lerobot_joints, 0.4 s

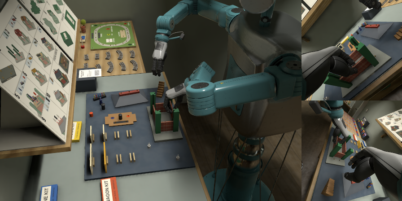R joints 90 74 -88 125 93 -49 -11, 411 -216 163, 2 4 -100, 50 86 5, 25, tips 15 27 124, 21 67 125, 4 67 125. L joints 90 7 -108 120 38 -94 116, 386 -29 82, 7 -1 -100, -100 4 -7, 0, tips 15 -40 125, 22 -55 125, 5 -55 126. Torso joints 328. Base. Camera 634 1006 915, -12 -79 -60, -99 15 -1
{"right_j1.pos": 90.0, "right_j2.pos": 73.6, "right_j3.pos": -87.9, "right_j4.pos": 125.2, "right_j5.pos": 93.2, "right_j6.pos": -48.6, "right_j7.pos": -11.0, "right_grip.pos": 26, "right_thumb_x.pos": 14.5, "right_thumb_y.pos": 26.6, "right_thumb_z.pos": 123.8, "right_index_x.pos": 21.0, "right_index_y.pos": 66.7, "right_index_z.pos": 124.9, "right_middle_x.pos": 3.7, "right_middle_y.pos": 66.5, "right_middle_z.pos": 125.1, "left_j1.pos": 90.4, "left_j2.pos": 6.7, "left_j3.pos": -107.5, "left_j4.pos": 119.6, "left_j5.pos": 38.1, "left_j6.pos": -94.4, "left_j7.pos": 116.0, "left_grip.pos": 0, "left_thumb_x.pos": 15.4, "left_thumb_y.pos": -39.6, "left_thumb_z.pos": 124.7, "left_index_x.pos": 21.6, "left_index_y.pos": -55.0, "left_index_z.pos": 125.5, "left_middle_x.pos": 4.7, "left_middle_y.pos": -55.0, "left_middle_z.pos": 126.1, "t1.pos": 328.1, "forward.pos": 0.0, "left.pos": 0.0, "turn_left.pos": 0.0}

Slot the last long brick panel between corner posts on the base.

{"right_j1.pos": 90.0, "right_j2.pos": 73.6, "right_j3.pos": -87.9, "right_j4.pos": 125.1, "right_j5.pos": 93.2, "right_j6.pos": -48.6, "right_j7.pos": -11.0, "right_grip.pos": 26, "right_thumb_x.pos": 14.6, "right_thumb_y.pos": 26.5, "right_thumb_z.pos": 123.9, "right_index_x.pos": 21.0, "right_index_y.pos": 66.0, "right_index_z.pos": 124.9, "right_middle_x.pos": 3.7, "right_middle_y.pos": 66.0, "right_middle_z.pos": 125.1, "left_j1.pos": 88.9, "left_j2.pos": 6.6, "left_j3.pos": -109.2, "left_j4.pos": 118.6, "left_j5.pos": 36.0, "left_j6.pos": -93.5, "left_j7.pos": 116.6, "left_grip.pos": 0, "left_thumb_x.pos": 16.5, "left_thumb_y.pos": -56.5, "left_thumb_z.pos": 118.6, "left_index_x.pos": 20.5, "left_index_y.pos": -45.1, "left_index_z.pos": 121.6, "left_middle_x.pos": 4.8, "left_middle_y.pos": -48.9, "left_middle_z.pos": 123.4, "t1.pos": 328.0, "forward.pos": -0.1, "left.pos": 0.0, "turn_left.pos": 0.0}
